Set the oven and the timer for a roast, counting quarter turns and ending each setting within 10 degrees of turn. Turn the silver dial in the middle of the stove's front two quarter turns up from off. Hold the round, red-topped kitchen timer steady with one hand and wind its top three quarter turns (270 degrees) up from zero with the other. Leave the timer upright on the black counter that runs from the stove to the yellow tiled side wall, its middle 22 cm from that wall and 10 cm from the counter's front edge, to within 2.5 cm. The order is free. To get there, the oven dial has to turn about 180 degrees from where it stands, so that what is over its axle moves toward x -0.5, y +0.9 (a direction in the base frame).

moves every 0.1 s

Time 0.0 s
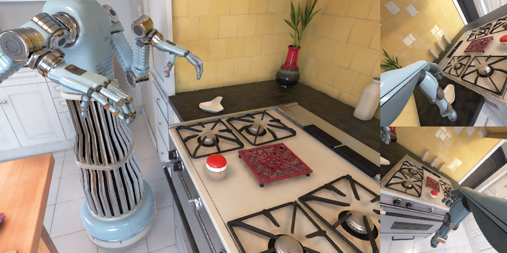C532 R446576388500600500599500485108t516523626i525655627m507655627r489656622l472656603e343565401 L495583485500600500401500515108t516477626i525345627m507345627r489344622l472344603e438599526

Rt500501500i500499500m500499500r500499500l500499501 Lt500499500i500501500m500501500r500501500l500501501
R508501501500498500500t500508502i500488500m500488500r500488500l501493503 L500504502t500492502i500512500m500512500r500512500l500507503e501502506
R520502501500494500500t500510502i500488500l500491503 L500510505500499500500t500490502i500512500l500509503e503505515
R533504500500491500500t500510500i500488500m500488500r500488500l500488501 L501515508500497500500t500490500i500511500m500511500r500511500l500506501e503507521
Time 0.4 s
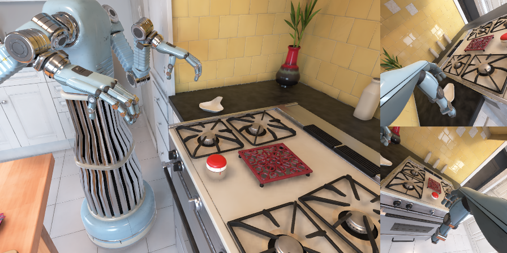C532 R452577388500600500600500491096t516531628i525644627m506644627r489645622l473647607e347564399 L495586486500600500401500513096t516469628i525356627m506356627r489355622l472353607e438600529

R541505500500490500500t500507499i500495500m500495500r500495500l500496499 L500518510t500493499l500504499e502508524
R545507500500489500500i500495500m500495500r500495500l500496499 L498521510500498500500l500503500e500509526
R547508501500489499500 L497523511500497500500l500502500e499508527
R549509501499489499500t500503499 L498525511499497501500t500497499e494509525
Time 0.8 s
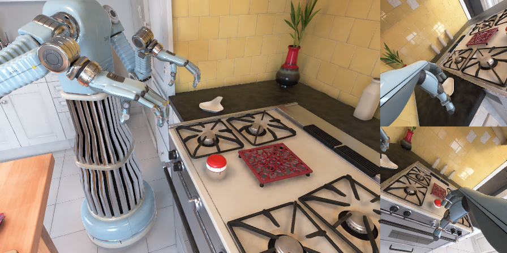C532 R472581387499600501600501508086t516536627i525638627m506638627r489639622l473641606e363559390 L495595490501600500400501509088t516464627i525360628m506359627r489359623l473356606e438604541

R549511500499488499500t500502500 L497527511499497501500t500502500
R549513500500488498500t500505500 L497527511500497500500t500498500i500503500m500502500
R549514500500489498500t500503500i500497500m500498500 L497526510500498500500t500500499i500500499m500501500
R548516500500488499500t500503500i500499500m500499500 L498525509500498500500t500495500i500503500m500501500
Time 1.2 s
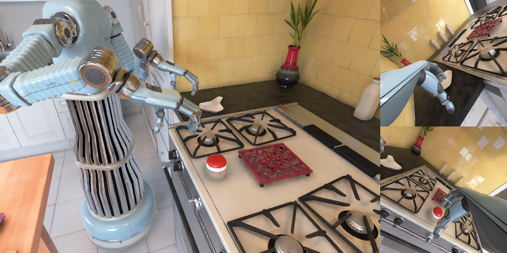C532 R491586387499600500597501524080t516540627i525637627m506637627r489638622l473641606e384558387 L494606494500600500400500506086t516464627i525361627m506361627r489359623l473356606e431609549

R547519501500488499500 L498524509500498500500t500499500i500498500m500499500
R545521502499488499500i500501500m500501500 L499522508500498501500
R542521502499488499500i500501500 L499521506500498501500i500498500
R537522501500488499500 L500520505500498500500
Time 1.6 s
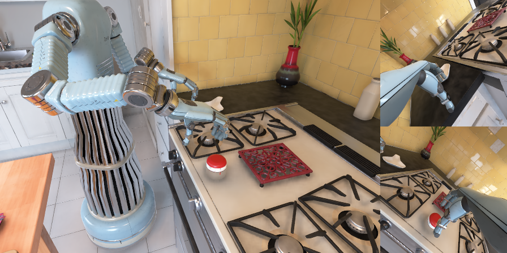C532 R512596387499600501590501544079t516542627i525637627m506637627r489638622l473641606e409562391 L493617498500600500400500502085t516462627i525360627m506360627r489359623l473356606e425611554

R531522501500489499500 L501518504500498500500
R525521502499490499500 L501516502500498500500e495501507
R519520502499492499500 L502514501
R512514502499494499500 L501510502500499500500
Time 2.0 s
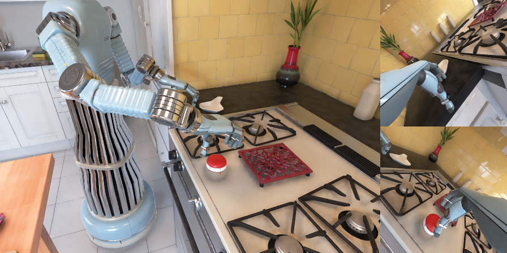C532 R522605387500600501583500556079t516542627i525637627m506637627r489638622l473641606e429560400 L494624499500600500400500500085t516462627i525360627m506360627r489359623l473356606e422612557

R505506501
hold
L500499500
hold
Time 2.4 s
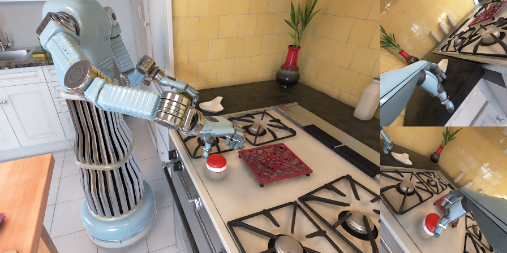C532 R523606387500600500582500557079t516542627i525637627m506637627r489638622l473641606e432559402 L494624499500600500400500499085t516462627i525360627m506360627r489359623l473356606e422612558

hold
R499505500 L505502501e505499503
R499510500 L510504502e511497506
R499513500 L513504503e513496508
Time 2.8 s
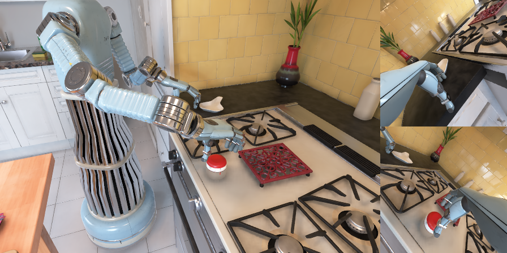C532 R523609387500600500582500557079t516542627i525637627m506637627r489638622l473641606e433560402 L497625499500600500400500499085t516462627i525360627m506360627r489359623l473356606e424612559

R499512500 L513502503e514495507
R499512500 L512501502e514495507
R500511500 L512500502e514494506
R500510500 L512500502e513494506
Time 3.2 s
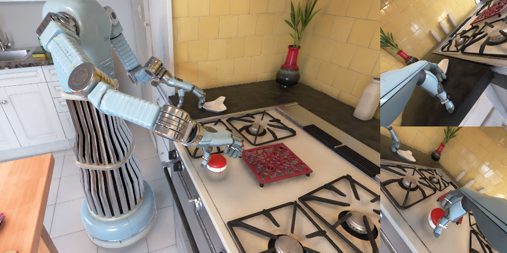C532 R522614387500600500582500557079t516542627i525637627m506637627r489638622l473641606e434561404 L503626500500600500400500499085t516462627i525360627m506360627r489359623l473356606e431609562

R500509500 L511500502e511494506
R500508501 L509500502e508496504
R500506501 L509500502e506498502
R500504500 L508500502
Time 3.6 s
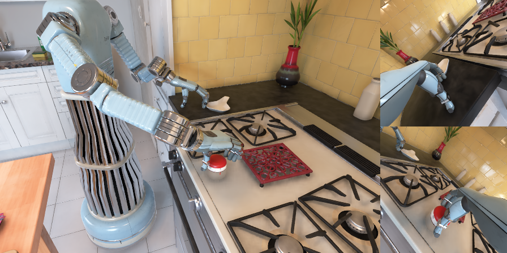C532 R522617387500600500582500557079t516542627i525637627m506637627r489638622l473641606e435562405 L507626501500600500400500499085t516462627i525360627m506360627r489359623l473356606e435607563

L506500501
L504500501
Lm500499500
hold
hold
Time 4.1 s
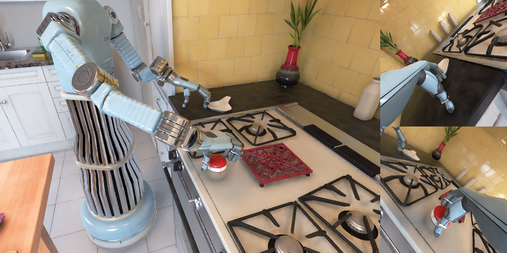C532 R522617387500600500582500557079t516542627i525637627m506637627r489638622l473641606e436561405 L508626501500600500400500499085t516462627i525360627m506360627r489359623l473356606e436607563

Rt500505500i500495500m500495500r500495500l500495500 L496491499495500499500
L493481496491501497500
Rt500505500i500495500m500495500r500495500l500495500 L492475492488501496500
Rt499500500i500495500m500495500r500495500l500495500 L492475488485501495500
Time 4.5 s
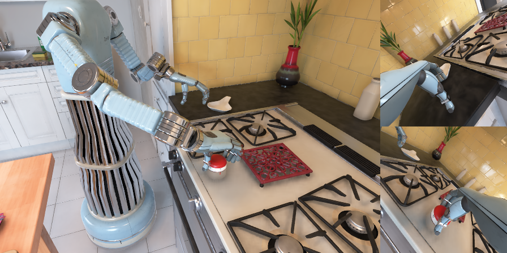C532 R522617387500600500582500557069t517547628i525632627m506633627r489633622l473635606e435561405 L506619498504599488400504500086t516462627i525360627m506359627r489359623l473356606e433608564

Rt500498500i500495500m500495500r500495500l500495500 L493476484484501494500
Rt500498500i500495500m500495500r500495500l500495500 L495477482483501493500
Ri500495500m500495500r500495500l500495500 L497479480483501493500e490504499
Ri500500501m500495500r500495500l500495500 L500482480483502494500e497501504
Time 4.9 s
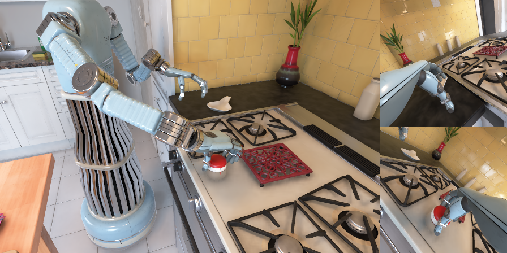C532 R522617387500600500582500557065t516545628i525626627m506626627r489627622l473628606e436561405 L504608489513592464401513499086t516462627i525360627m506359627r489359623l473356606e428610563

Ri500501500m500495500r500495500l500495500 L504484481483503494500e499500507
R499497501t500504501i500497500m500499500r500496500 L506485483483504494500e500499508
R499487503500498500500t500513501i499490500m500497500r500497500 L507487484483504495500e498500507
R500475505500496498500t500522500i499485499m500494499 L509489484482504495500e496501504
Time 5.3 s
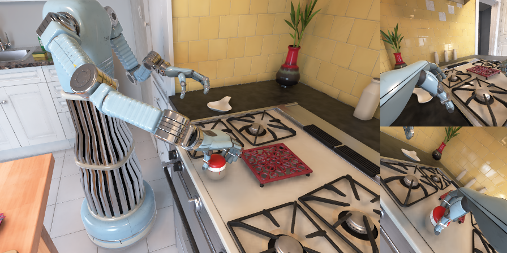C532 R522615387500600500581500558059t516548628i525624628m506624627r489621622l473624606e434561404 L507601480517579441402521501086t516462627i525360627m506359627r489359623l473356606e428610566

R500467512500492496500t500521499i499486499m500493499 L512490486482505495500e496501501
R498465519501488495500t501521498i499483498m500490498r500498500l500498500 L513492487483505496500e496501500
R498465525501485494500r500497500l500497500 L513493488483505496500e498501497
R499468529500484493500t502520499 L514493488482505496500e499501495
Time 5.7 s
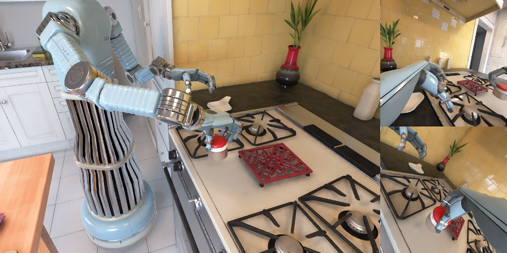C532 R522603393506600501572495569056t515552628i525624628m506624627r489620622l472622606e432559402 L512597473516562423404527502086t516462627i525360627m506359627r489359623l473356606e427610566

R499471532500484493500 L515494488482505497500e501501492
R499473534500484493500 L516493488482505497500e502500488
R499476536499484493500 L516494486483505497500e504500485
R499478537498485492500 L516494486483504496500e505499482
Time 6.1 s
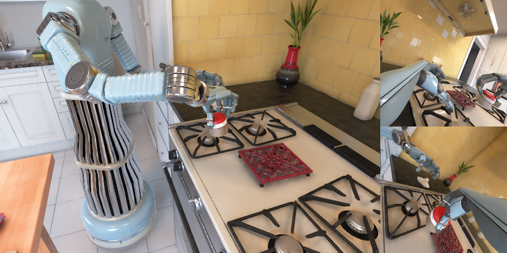C532 R523589409518598502550489586056t515552628i525624628m506624627r489618622l472621606e433560402 L519593466510536407405532502086t516462627i525360627m506359627r489359623l473356606e429610562

R499480540498485493500 L515495486484504497500
R498481542498484493500 L514495487485504498500
R499484543498484493500 L512496488487503498500
R500486544498485493500 L510496488488502498500
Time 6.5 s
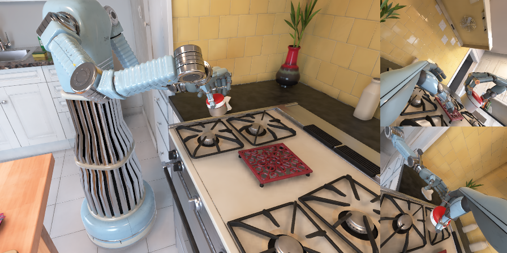C532 R523581427528596503527489596056t515552628i525624628m506624627r489618622l472621606e435561405 L525589460505514401407536500086t516462627i525360627m506359627r489359623l473356606e432609553

R499489543497487493500 L508496489490501498500
R499493541497488494500 L506496491493501499500
R500496536498490495500 L502498495
R500498532499493496500 L501499499499500500500
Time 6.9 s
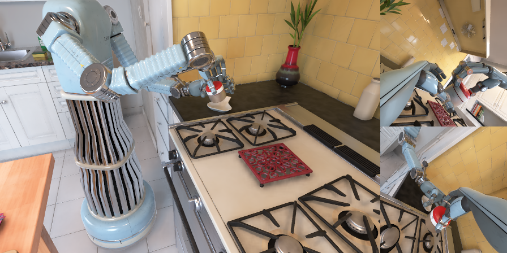C532 R523578445536593504509492599056t515552628i525624628m506624627r489618622l472621606e440563409 L527588456503503400407538498086t516462627i525360627m506359627r489359623l473356606e434607547

R500500527499496498500
R500502521
R500501511
L499500500
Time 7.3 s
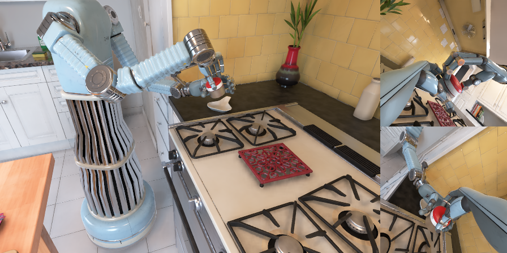C532 R524579454538593504505493600056t515552628i525624628m506624627r489618622l472621606e441565412 L528588456503502400408538498086t516462627i525360627m506359627r489359623l473356606e434607546

hold
hold
Lt500495500i500505500m500505500r500505500l500505500
Rt503520499
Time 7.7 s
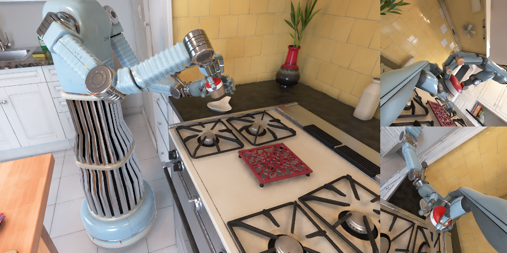C532 R524579454538592505505493600056t515552628i525624628m506624627r489618622l472621606e441565412 L527588456503502400408538498085t516462627i525360627m506359627r489359623l473356606e434607546

Lt500495500i500505500m500505500r500505500l500504500
Lt500495500i500505500m500505500r500505500l500504500
L500500501t500501500i500505500m500505500r500505500l500504500
R499499501 Li500505500m500505500r500505500l500504500
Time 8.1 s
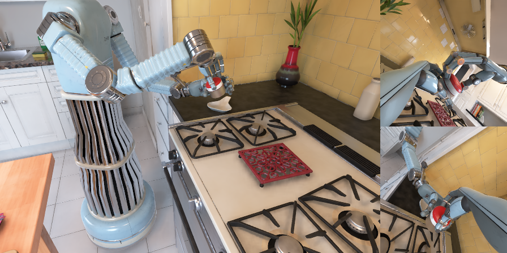C532 R524579454538592505505493600056t517552628i525624628m506624627r489618622l472621606e441565412 L527588456503502400408538498070t516454628i525368627m506368627r489367622l473364607e434607546

Li500505500m500505500r500505500l500504499
Li500505500m500505500r500505500l500504499
Li500505500m500505500r500505500l500504500
Lt500499500i500501500m501500500r500505500l500506500
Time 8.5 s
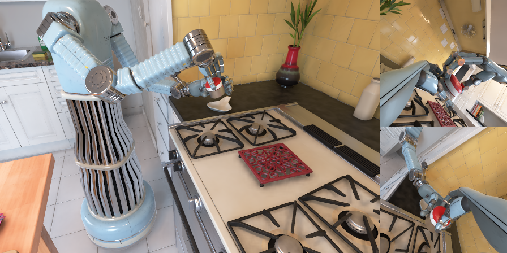C532 R524579454538592505505493600056t517552628i525624628m506624627r489618622l472621606e441565412 L528588456504502400408538498068t517457628i525373627m506373627r489374622l473370606e434607546

Lt500491501i500505500m500502500
Lt500482501i499510500m500505500
Lt500477500i499515499m500508499
Li499516499m500509499
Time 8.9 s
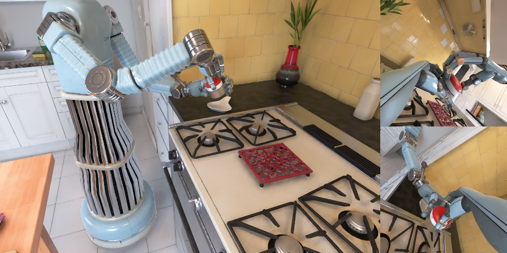C532 R524579454538592505505493600056t517552628i525624628m506624627r489618622l472621606e441565412 L527588456504502400408538498061t516451629i525373627m507372627r489377622l473374606e434607546

L500500500t501480499i499518499m500512499r500502500l499502500
Li499519499
hold
Lt501482499
L501501500
hold
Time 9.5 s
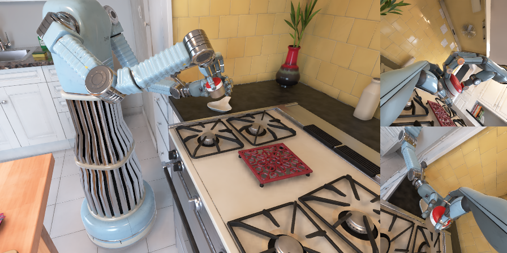C532 R524579454538592505505493600056t517552628i525624628m506624627r489618622l472621606e441565412 L527588456504502400408538497060t516449629i525373627m507372627r489379622l472376606e434607546

R499499501501502500500
R499499501506514501500
R499499500512528502500
R499499499516540502500
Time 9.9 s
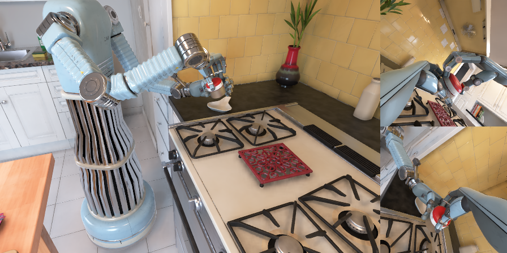C532 R524579454537593504520487597056t516552628i525624628m506624627r489618622l472621606e434571409 L528588456504502400408538498060t516449629i525373628m507372628r489379622l472376606e434607546

R499499500519546502500
R499499501519546502500
R499499501519544501500e473537516
R499499501518544501500
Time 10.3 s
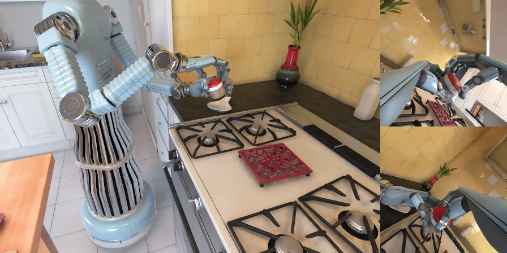C532 R524579454537593504575468558056t516552628i525624627m506624627r489618622l472621606e418586410 L528588455503502400408538498060t516449629i525373628m507372628r489379622l472376606e434607546

R500498501518545502500e502545555
R500498500519547502500
R500498499520549502500
R499498499519548503500e528509565
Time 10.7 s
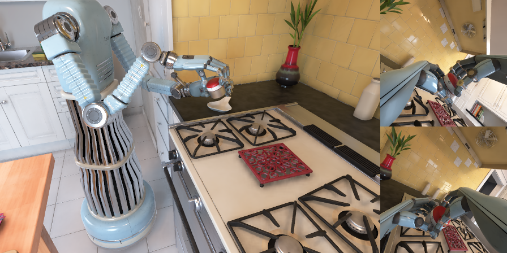C532 R524579454538592506592463487056t516552628i525624627m507624627r489618622l472621606e422603438 L528588456503502400407538498060t516449629i525373628m507372628r489379622l472376606e434607546

R499498500517545503500e535490537
R499498500514539503500e537480517 Lt502482499m499512498
R499498499512533502500e532480519
R498498499508523501500
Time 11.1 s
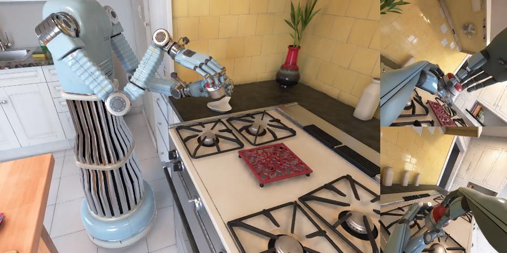C532 R524579454538592506561480424056t516552628i525624627m507624627r489618622l472621606e436597450 L528588455503502400407538498059t517449629i525373628m506372628r489379622l472376606e434607546

R498498500503510501500
hold
hold
hold
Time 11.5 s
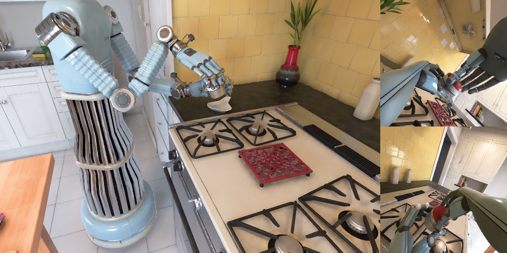C532 R524579454538592506555483418056t516552628i525624627m507624627r489618622l472621606e438595453 L527588455503502400408538498059t517449629i525373628m506372628r489379622l472376606e434607546

Rt501510500i499491500m500495500 L500500502
R500499500499499500500t499500500i500500501m500499500
Rt500498500i500502500m500502500r500502500l500502500
R499499499498497500500t500496500i500504499m500504499r500505500l500505500
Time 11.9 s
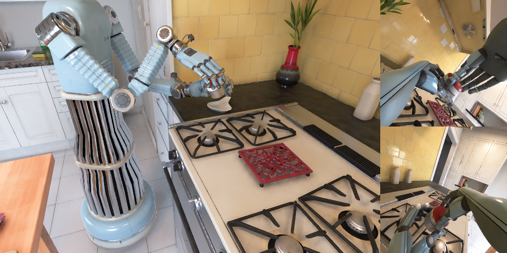C532 R524579454538592506556482419059t516550628i525626628m507625628r489618622l472621606e438595453 L528588456503502400408538498059t517449629i525373628m506372628r489379622l472376606e434607546

R499499500495490499500t500490499i500512499m500512499r500517500l500516500
R500500500492481499500t500490500r500516500l500517500
R500501500488471498500t500495500i500506500m500506500r500512500
R500500500485463498500e469504447
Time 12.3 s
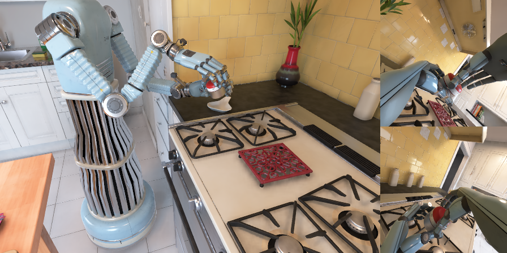C532 R524579454538592505575473440080t516540628i525637627m507637627r489636623l472639606e431598443 L528588456504502400407538498059t517449629i525373628m506372628r489379622l472376606e434607546

R499500500483458497500r500501500
R499500501483456497500
R498501501483455497500
R498500501483456497500
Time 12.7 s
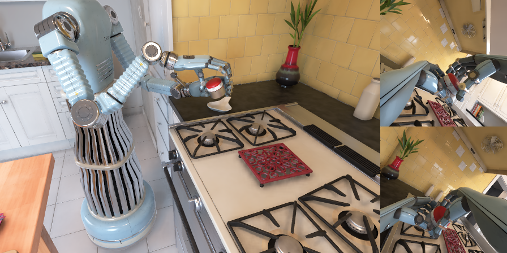C532 R524579454537593504592462506079t516541628i525637627m507636627r489637623l472640606e418591415 L528588456503502400408538498059t517449629i525373628m506372628r489379622l472376606e434607546

R498499500485460498500
R499499499487465498500
R500499498488468498500e506454475
R501499497488468498500
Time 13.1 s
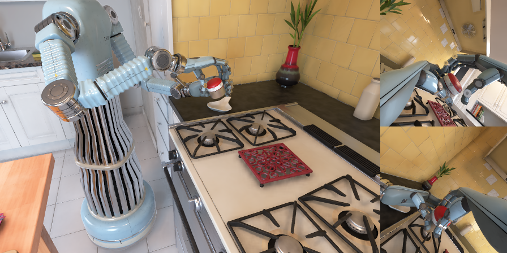C532 R524580454537593503576467556079t516541628i525636627m507636627r489637623l472640606e416569397 L528588456504502400408538498059t517449629i525373628m506372628r489379622l472376606e434607546

R501498498488467498500
R501498500488466498500 L500499500
R500498502487466498500
R500499502488469498500
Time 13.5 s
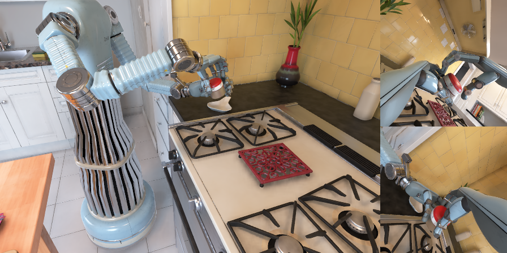C532 R524579453538592505531482593079t516541628i525636627m507636627r489637623l472640606e429563401 L528588456504502400408538498059t517449629i525373628m506372628r489379622l472376606e434607546

R500499501489474499500
R499499501493483500500
R499499501497493500500
hold
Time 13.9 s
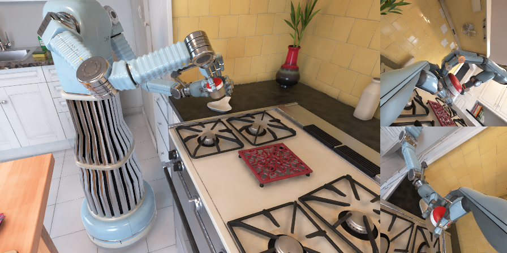C532 R524579454538592506505492600079t516541628i525636627m507636627r489637623l472640606e439558406 L528588456504502400407538498059t517449629i525373628m506372628r489379622l472376606e434607546

hold
Rt500501500i499497500m500497500r500498500l500497500
Rt500504500i499495500m500495500r500495500l500495500
Ri500495500m500495500l500495500
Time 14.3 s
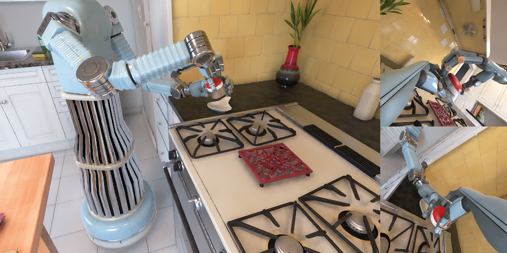C532 R524579454538592505505492600077t516542628i525635627m507635627r489636623l472638606e439558406 L528588456503502400408538498059t517449629i525373628m506372628r489379622l472376606e434607546

Rt500504500i500495500m500495500r500495500l500495500
Rt500504500i500495500m500495500r500495500l500495500
Rt500504500i500495500m500495500r500495500l500495500
Rt500505500i500495500m500495500r500495500l500495500
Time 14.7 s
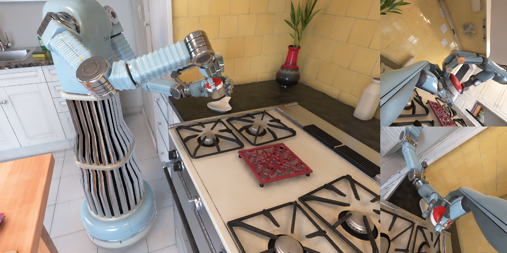C532 R524579454538592505505492600063t516548628i525627627m507627627r489628623l472630606e439558406 L528588456503502400408538498059t517449629i525373628m506372628r489379622l472376606e434607546

Rt500505500i500495500m500495500r500495500l500495500
Rt500499500i500499500m500500501r500495500l500495500
Rt500505500i500496500m500498500r500496500
Rt500514500i499491500m500495499
